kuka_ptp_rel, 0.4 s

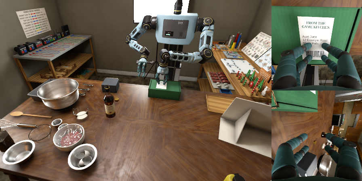R joints -33 45 -18 140 155 46 -122, 405 -206 1029, 87 9 -48, 48 5 88, 44, tips 18 -30 131, 19 30 131, -19 30 131, -19 -30 131. L joints 49 7 -71 88 48 -98 166, 410 -36 982, 2 0 -100, 9 -100 1, 23, tips 18 19 131, 19 -20 130, -19 -20 131, -19 20 131. Torso joints 858. Base. Camera 1423 59 1581, -79 -24 -56, -29 96 -1

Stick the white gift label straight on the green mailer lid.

R: PTP_REL {A1 -0.13, A2 0.19, A3 0.17, A4 0.25, A5 0.17, A6 0.13, A7 0.01}
R: GRIP(44.0)
L: GRIP(26.0)
L: SET_thumb({thumb_x 0.3, thumb_y 1.6, thumb_z 0.5})
L: SET_index({index_x 0.0, index_y -0.3, index_z 1.1})
L: SET_middle({middle_x 0.0, middle_y -1.2, middle_z 0.6})
